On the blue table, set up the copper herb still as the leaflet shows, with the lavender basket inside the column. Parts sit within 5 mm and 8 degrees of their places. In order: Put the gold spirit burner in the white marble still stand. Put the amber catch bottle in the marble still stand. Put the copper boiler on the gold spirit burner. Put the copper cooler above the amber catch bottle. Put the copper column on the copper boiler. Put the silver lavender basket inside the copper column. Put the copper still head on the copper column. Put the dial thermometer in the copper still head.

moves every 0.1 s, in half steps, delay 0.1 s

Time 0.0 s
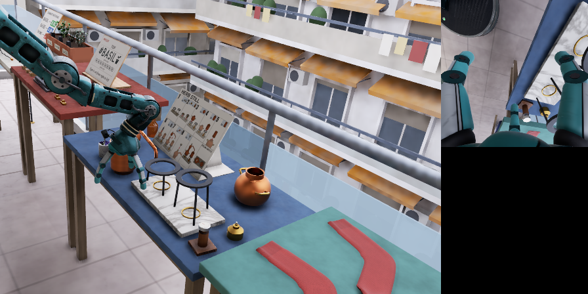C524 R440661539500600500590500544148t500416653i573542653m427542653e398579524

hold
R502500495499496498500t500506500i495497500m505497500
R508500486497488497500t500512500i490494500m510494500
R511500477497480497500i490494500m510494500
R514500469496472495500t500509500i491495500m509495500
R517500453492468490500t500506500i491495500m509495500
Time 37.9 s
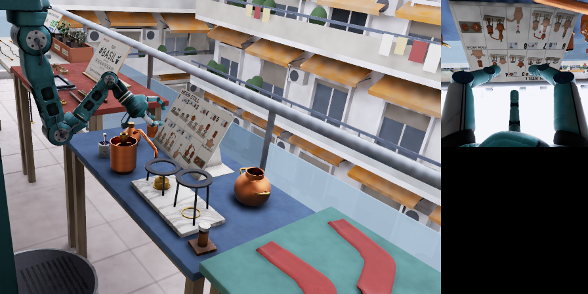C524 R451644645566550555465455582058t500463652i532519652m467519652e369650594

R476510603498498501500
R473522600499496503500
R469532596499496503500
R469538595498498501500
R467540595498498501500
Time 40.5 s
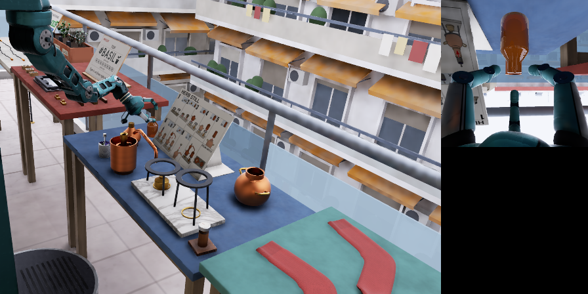C524 R433676720563555555463458583058t500463652i532519652m467519652e372625641

R507514508
R506510504
hold
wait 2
Rt500508501i496498501m490506501
hold
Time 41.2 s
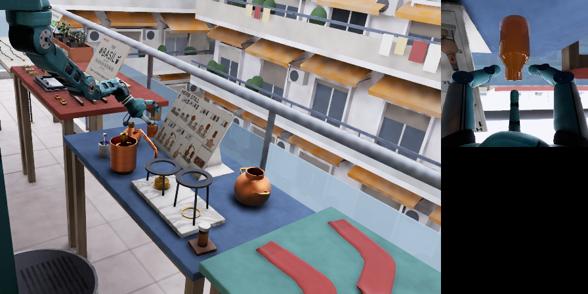C524 R435678722563555555463458583058t500463652i532519652m467519652e374623643

Rt500508500i496498501m490506501
Rt500508499i496498501m490506500
Ri496498501m490506500
Ri496498501m489506500
Rt500502500i495497500m492505499
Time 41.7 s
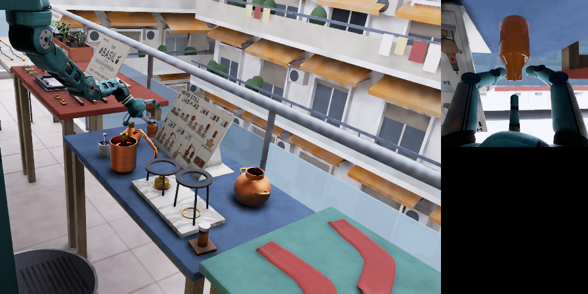C524 R435678721563555555463458583058t500475652i527515654m451528653e374623643

Ri494497500m493504500
Ri494496499m495503500
Ri494496499
Ri493496498m497502500
R500500500i493496499m497502500
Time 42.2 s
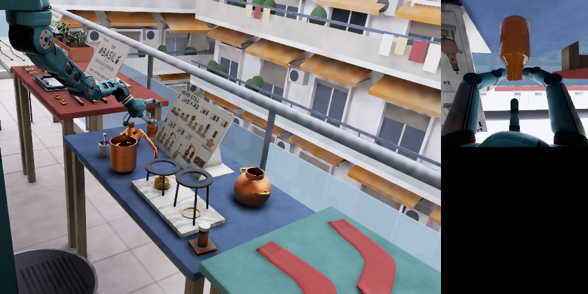C524 R435678721563555555463458583059t500476653i520511654m442533653e374623643

R500498500t500502500m497502500
R500488500i493496498m497502500
R500478500t500504499i491495496m497502500
R498470494t500506498i490494495
R494466489t500507497m497502500
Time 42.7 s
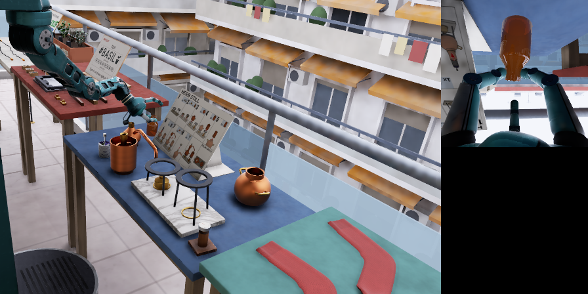C524 R435675721563555555463458583061t500475653i517510654m438536654e373625641

R493470486
R493478486
R495488491t500502499i495497498m497502500
Rt500503499i492495496
Rt500505499i490494495m497502500
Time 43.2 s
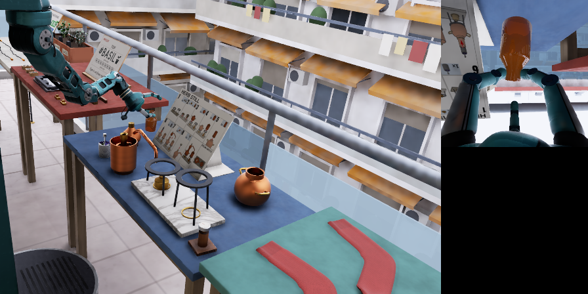C524 R433669718563555555463458583064t500474653i517510654m434538654e372628638

Rt500507499m497502500
R499498498t500509498m497502500
R493490488t500511496m497502499
R488478474
R491466458
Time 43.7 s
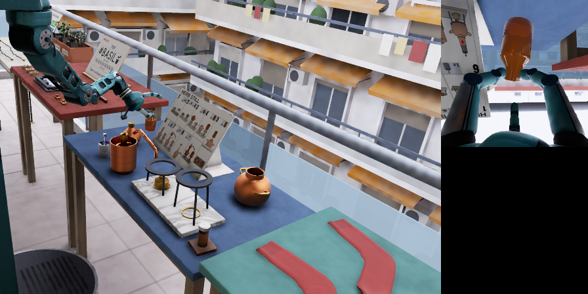C524 R432668717563555555463458583067t500475653i516509653m430541653e371631635

R500458442
R516452428
R528448419
R533446416500502500500
R535446415
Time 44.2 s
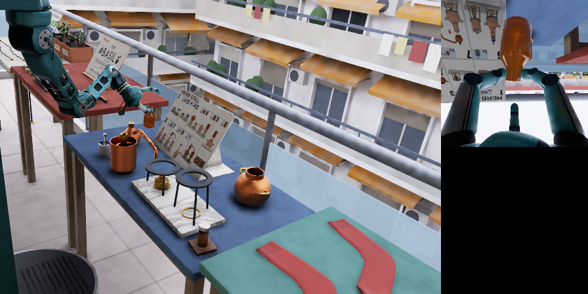C524 R436654697562555555463458583067t500476653i517510654m429541653e371640622

R535446415499502498500
R536448412
R535456409
R534468407500502500500
R534482400500504500500
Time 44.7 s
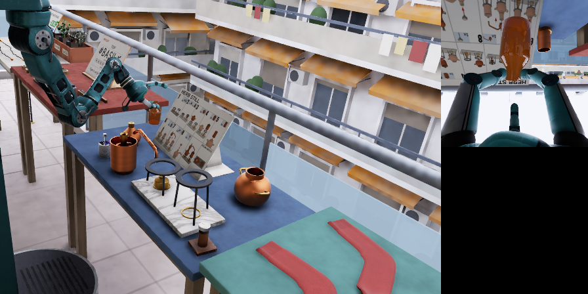C524 R445642672563555555464458583067t500476653i517510654m429541653e375644612

R531494399
R531498397
R529498398
R521498394
R514498393499504498500
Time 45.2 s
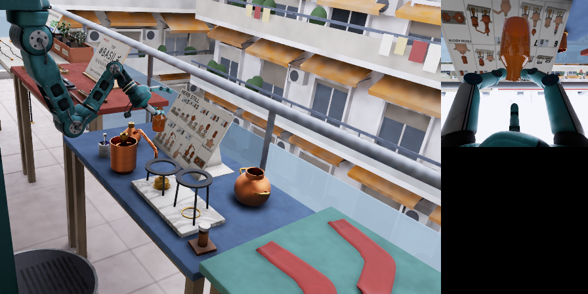C524 R452641647563555554465458584067t500476653i517510654m429541653e374648597

R508498395
R506496394
R506496394500502500500
R506498394
R506498394500504500500
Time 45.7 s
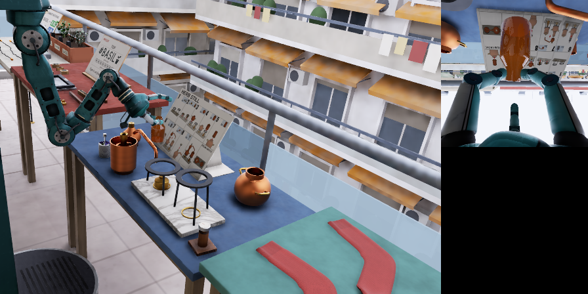C524 R454640618565555553466458584067t500476653i517510654m429541653e370651586

R506498394
R506498394
R505498392500502500500
R505498392500504500500
R506500394
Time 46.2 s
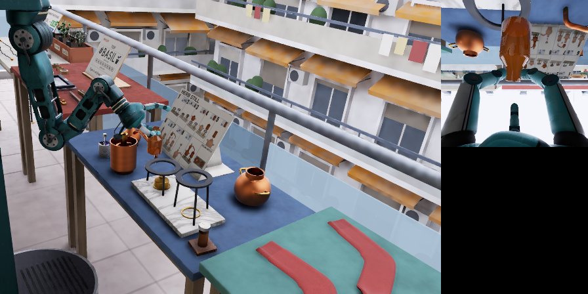C524 R456639589565554552467458585067t500476653i517510654m429541653e370651578

R513514397
R519530401500502500500
R524542408500504500500
R527550411
R528554413
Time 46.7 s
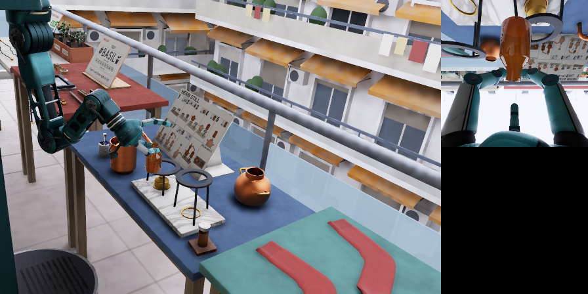C524 R460646562566554552468458585067t500476653i517510654m429541653e372650571

R528554413
R530554414
R535556421498504501500
R543552442
R548546463
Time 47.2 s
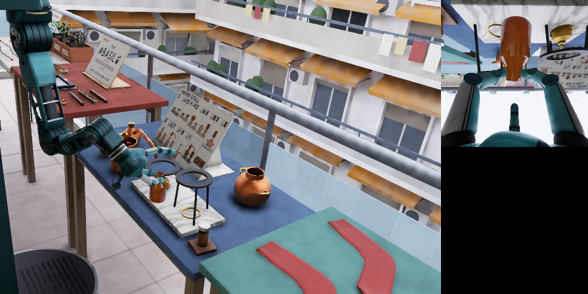C524 R470663538567554551469457585067t500476653i517510654m429541653e378647563

R542536480
R531524491
R516512496
R506502500
hold
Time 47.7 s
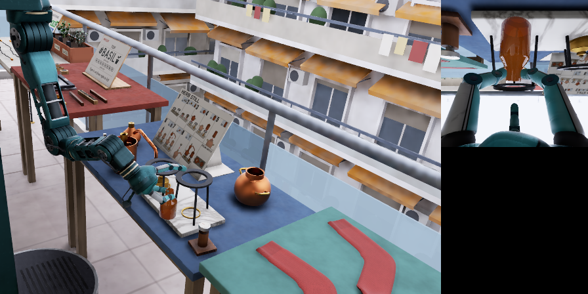C524 R477668535567555550470458586067t500476653i517510654m429541653e382645560

R501500502
hold
hold
hold
R516502515497500497500
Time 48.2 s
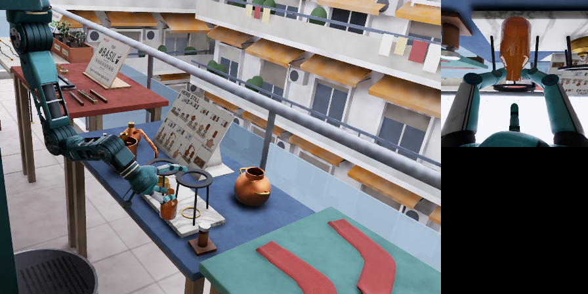C524 R477669535567555550470458586067t500476653i517510654m429541653e382645560

R533506531493500494500
R543506537
R548502538
R552500536
R547500536
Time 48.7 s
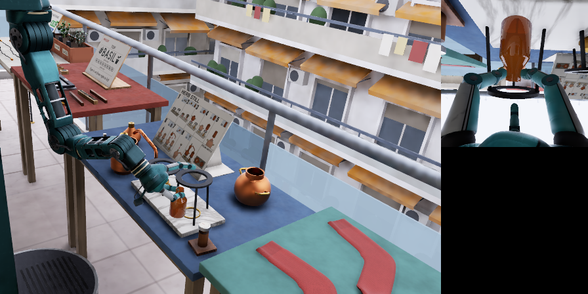C524 R487670544568554549469461587067t500476653i517510654m429541653e387644563

R539500530
R527504522
R513508512499500498500
R505512507
R499514504497500499500
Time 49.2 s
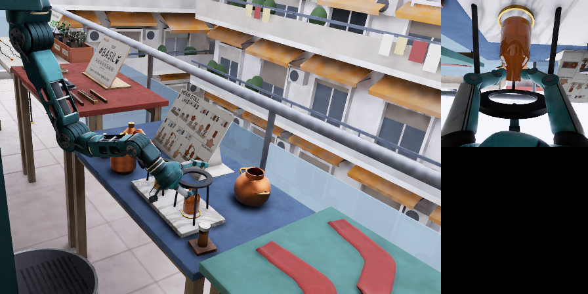C524 R495671550569554549469462587067t500476653i517510654m429541653e391643564

R498512501
R498508501497500499500
hold
hold
Rt500501500i494497498m498501500
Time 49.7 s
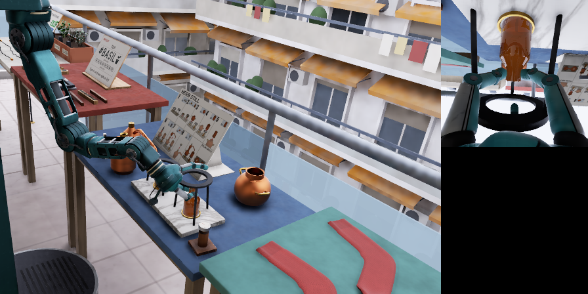C524 R495673550569554548468464588068t500476653i517510654m429541652e390643565

Rt500495500i503502499
Rt500492499i504503499
hold
Rt500497499i506503500
Rt500502500i503502500
Rt500504501
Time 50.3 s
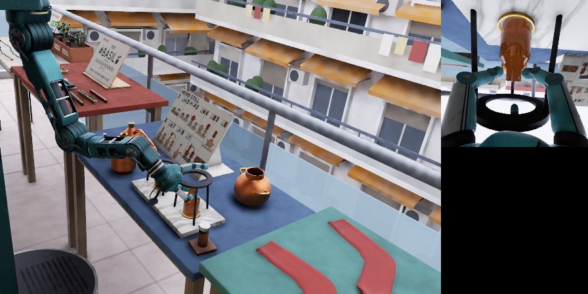C524 R495673550569554548468464588078t500469652i523513653m427542652e390643565

R500500500
hold
hold
hold
R491498493t500481500i517510500m532481500
R480498486t500475500i522513500m528484500
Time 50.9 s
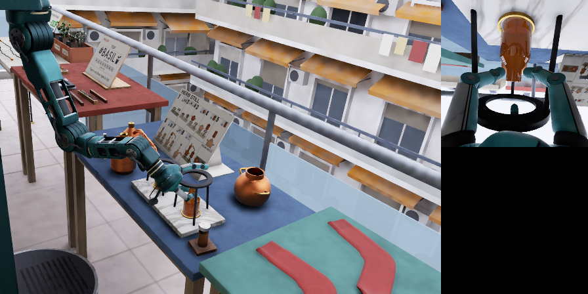C524 R495673549569554547468464588076t500469653i525515653m432539654e390643565

R471496479t500476500i522512500m521488499
R463496475i518510499
R450494463i508504499
R439488456i502501499
R438470471494494507500
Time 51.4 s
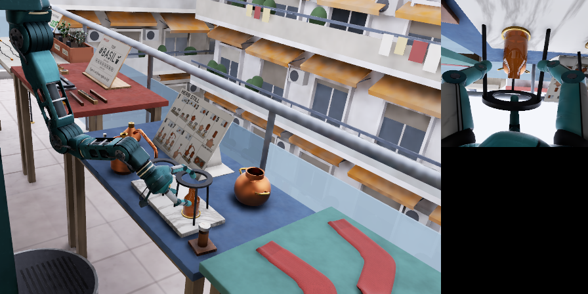C524 R483671541569554547469464588092t500446653i548528652m453527653e382646564

R446448492488486515500
R462436514486482520500
R484432527483478523500
R517438524479476523500
R545446513479476523500
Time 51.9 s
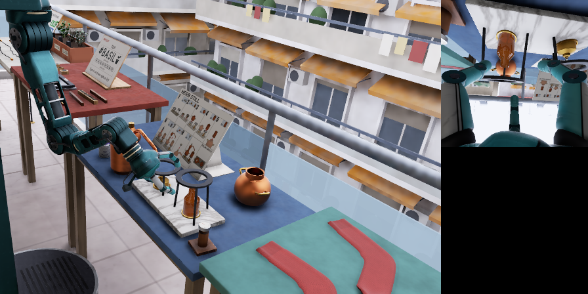C524 R474658543553570548462470587092t500446653i547527652m453527653e390642560

R560454508479476523500
R560462508478478521500
R549474512476478517500
R535482515475478518500
R529488515474478516500
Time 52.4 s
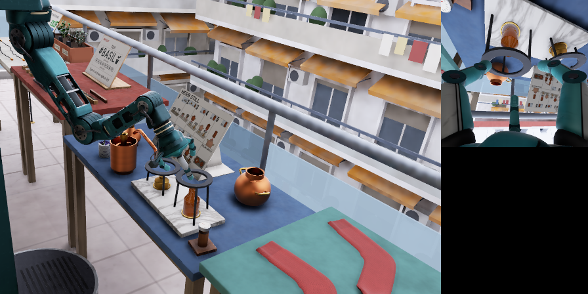C524 R488648546526589539447480582092t500446653i547527652m453527653e411628559

R529492515473478514500
R531498514473480512500
R533500514472480510500
R533500515472478510500
R531500516472478510500
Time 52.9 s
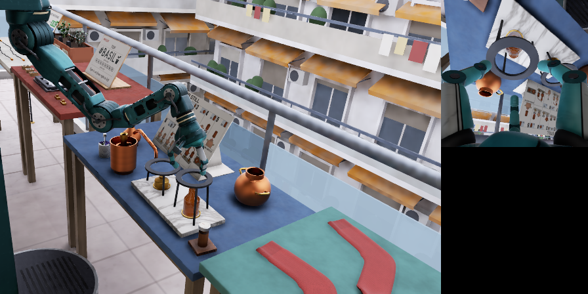C524 R495648548510597520434491575092t500446653i547527652m453527653e421618565

R528500513476482509500
R525500510479484508500
R518500508483488506500
R513500506488492502500
R508498504494494500500
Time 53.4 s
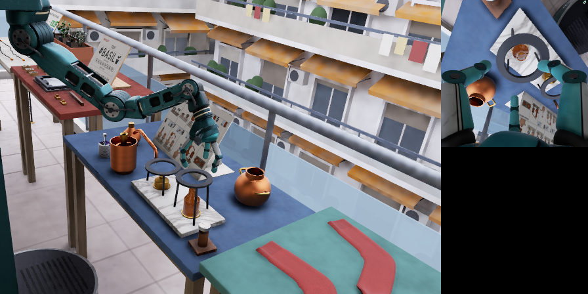C524 R502648551500600501423500564092t500446653i547527652m453527653e427613571

hold
hold
hold
B503500500
B512500500
